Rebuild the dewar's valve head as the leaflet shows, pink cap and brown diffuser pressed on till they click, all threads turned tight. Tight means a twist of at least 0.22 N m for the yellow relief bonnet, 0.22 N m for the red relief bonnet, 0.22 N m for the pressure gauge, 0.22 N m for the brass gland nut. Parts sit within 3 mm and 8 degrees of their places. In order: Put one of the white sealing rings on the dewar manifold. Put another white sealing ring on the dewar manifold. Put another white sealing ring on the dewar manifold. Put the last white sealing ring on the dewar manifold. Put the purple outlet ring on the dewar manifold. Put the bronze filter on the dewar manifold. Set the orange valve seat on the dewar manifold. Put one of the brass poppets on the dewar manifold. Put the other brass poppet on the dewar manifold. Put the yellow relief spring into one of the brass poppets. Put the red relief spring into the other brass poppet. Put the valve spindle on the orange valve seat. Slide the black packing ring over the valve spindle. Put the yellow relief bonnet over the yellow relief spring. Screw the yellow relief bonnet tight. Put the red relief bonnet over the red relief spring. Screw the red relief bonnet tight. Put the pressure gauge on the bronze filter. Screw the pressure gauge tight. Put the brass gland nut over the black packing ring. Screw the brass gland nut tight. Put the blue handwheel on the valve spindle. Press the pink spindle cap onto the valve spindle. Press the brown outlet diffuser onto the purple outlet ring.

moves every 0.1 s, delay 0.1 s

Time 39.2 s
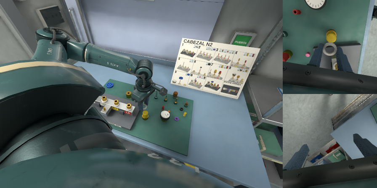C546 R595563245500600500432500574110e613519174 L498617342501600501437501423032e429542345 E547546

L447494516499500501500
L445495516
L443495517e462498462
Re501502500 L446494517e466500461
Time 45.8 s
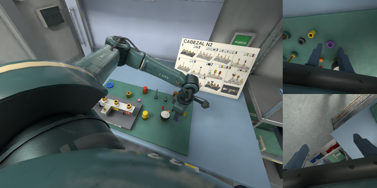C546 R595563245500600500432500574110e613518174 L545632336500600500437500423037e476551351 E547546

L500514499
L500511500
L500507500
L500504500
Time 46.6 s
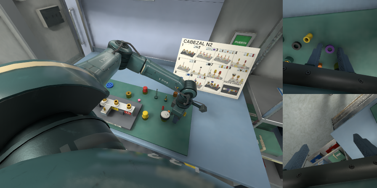C546 R595563245500600500432500574110e613518174 L545638336500600500437500423037e478554350 E547546

hold
hold
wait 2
L500499500
L499492500500500500490
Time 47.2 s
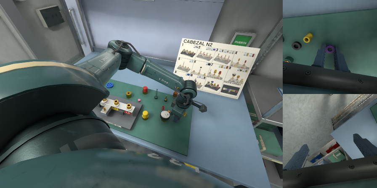C546 R595563245500600500432500574110e613518174 L545638336500600500437500423021e478554350 E547546

L498483500
L494472501
L487466501
L472468501
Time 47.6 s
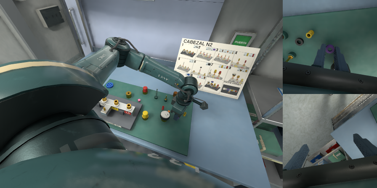C546 R595563245500600500432500574110e613518174 L544631336500600500437500423021e475551351 E547546

L458476501
L449483502
L446488503
L445491502499500501500
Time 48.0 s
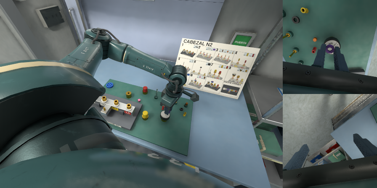C546 R595563245500600500432500574110e613518174 L528620337501600501437501423021e458545352 E547546

L445492502
L445492502
L445491502
L445491502
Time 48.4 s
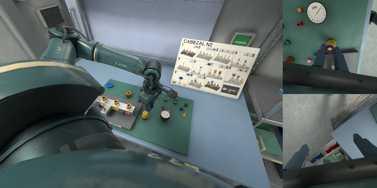C546 R595563245500600500432500574110e613518174 L506617338500600500437500423021e433543347 E547546

L445491502
L446492502
L445493502e451498451
L445494502e456500447
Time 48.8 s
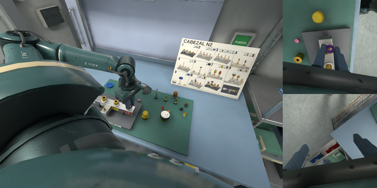C546 R595563245500600500432500574110e613518174 L483613339501600500437500423021e410541332 E547546

L445496501e462500446
L452498501e472498452
L460500501
L474504502
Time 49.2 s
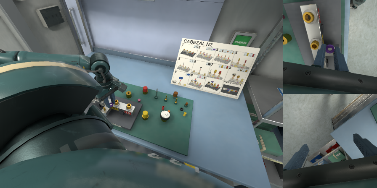C546 R595563245500600500432500574110e613518174 L461611340501600500437500423021e393540310 E547546

L486508501
L494507501
hold
hold
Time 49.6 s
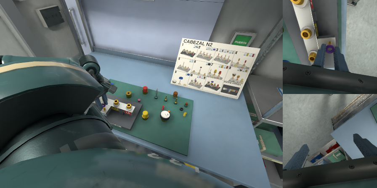C546 R595563245500600500432500574110e613518174 L453613340500600500437500423021e390539303 E547546

hold
L502503499
L503506499
L501508500
L500508501
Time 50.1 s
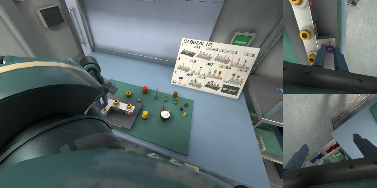C546 R595563245500600500432500574110e613518174 L454615340500600500437500423021e391539304 E547546

L499507500
L499506500
hold
hold
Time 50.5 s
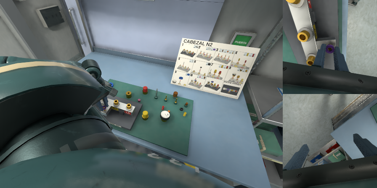C546 R595563245500600500432500574110e613518174 L453618340500600500437500423021e391539305 E547546

hold
L500504500
L500508500
L500509500
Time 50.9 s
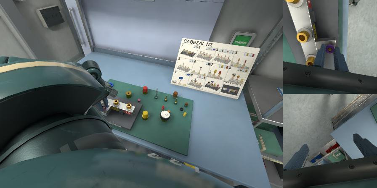C546 R595563245500600500432500574110e613518174 L453619340500600500437500423021e391539306 E547546

L500507500500500500510
hold
hold
hold
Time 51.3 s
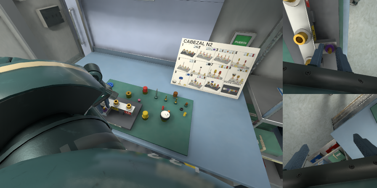C546 R595563245500600500432500574110e613518174 L453621340500600500437500423031e392539307 E547546

L500499500
L500492500e498503496
L502484500500500500497e498504495
L512480502
L524482505
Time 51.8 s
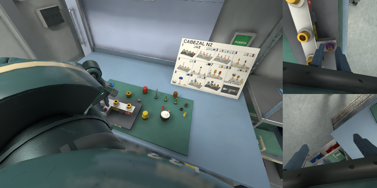C546 R595563245500600500432500574110e613518174 L454617340500600500437500423028e391540306 E547546

L540488508
L551495509
L557498510
L557499510
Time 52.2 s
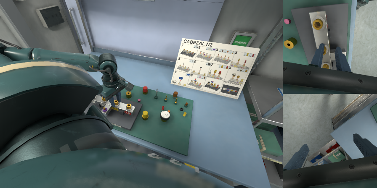C546 R595563245500600500432500574110e613518174 L471613343500600500437500423028e399540320 E547546

L557500510
L557502510
L557504510
L557506510e555499530
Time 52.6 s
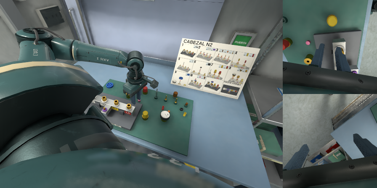C546 R595563245500600500432501574110e613518174 L495613347499600500437499423028e420541340 E547546

L556507509e555499524
L555507510e556499519
L556508510
L556508510
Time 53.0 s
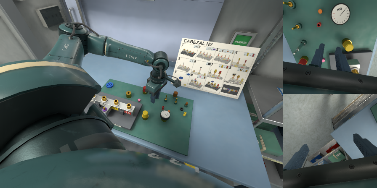C546 R595563245500600499432500574110e613518174 L519615351499600500437499423028e444540350 E547546

L556509509
L555509509
L555509510
L554509510
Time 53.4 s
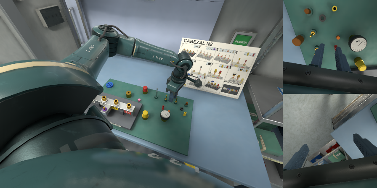C546 R595562245500600500432501574110e613518174 L542619355499600499437499422028e468543352 E547546

L548509509
L540508507501500499500
L526509505
L514510503
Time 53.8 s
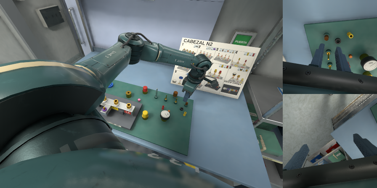C546 R595563245500600500432500574110e613518174 L561622358500600499437499422028e488547348 E547546

L505507502
hold
hold
hold
hold
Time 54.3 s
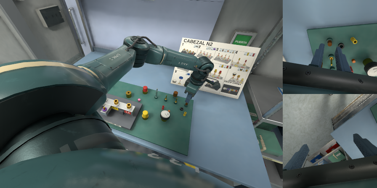C546 R595562245500600500432500574110e613518174 L563624359500600500437500422028e493549346 E547546

L500505500
L500510500
L500514500
L501513500
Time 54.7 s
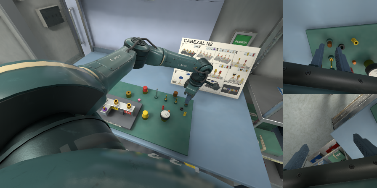C546 R595562245500600500432500574110e613518174 L563627359500600500437500422028e493550346 E547546

L500511500
L500508500
hold
hold
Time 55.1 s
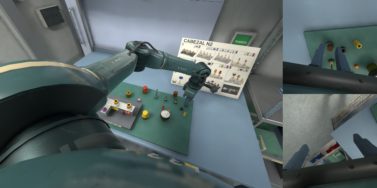C546 R595562245500600500432500574110e613518174 L564631359500600500437500422028e494553345 E547546

L500500500
L500500500500500500479
hold
hold
hold
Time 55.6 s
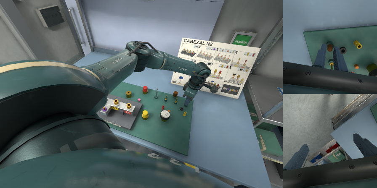C546 R595562245500600500432500574110e613518174 L564631359500600500437500422014e494553345 E547546

hold
hold
L500496500
L500488500
L492479500
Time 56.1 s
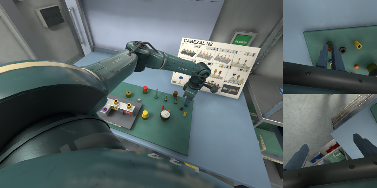C546 R595562245500600500432500574110e613518174 L564631359500600500437500422011e494552345 E547546

L479471500
L464471502
L454476502
L449483501e449484510
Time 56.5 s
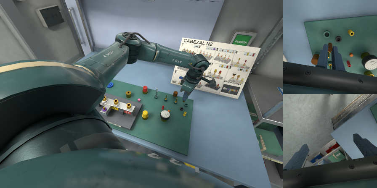C546 R595563245500600500432500574110e613518174 L556620359501600500437501423011e484546350 E547546

Re501500500 L447488501
L445492502e448490503
L444495502e448493499
L446492502e447494494
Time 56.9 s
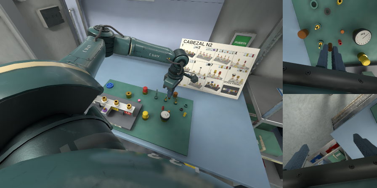C546 R595563245500600499432500574110e613519174 L534616360500600500437501423011e462542353 E547546

L445494501
L445495501
L445495501
L446494502
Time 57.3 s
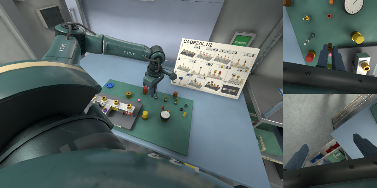C546 R595563245500600500432500574110e613519174 L511613360501600500437501423011e439541349 E547546

L446494502
L445494501499500501500
L445494501
L446494501
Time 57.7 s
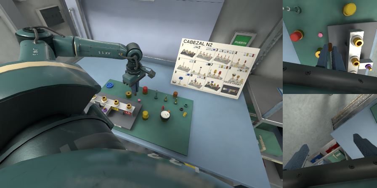C546 R595563245500600500432500574110e613519174 L488611361500600500437500423011e418540338 E547546

L445494502
L445494502e466506460
L445495501e470506461
L446495501
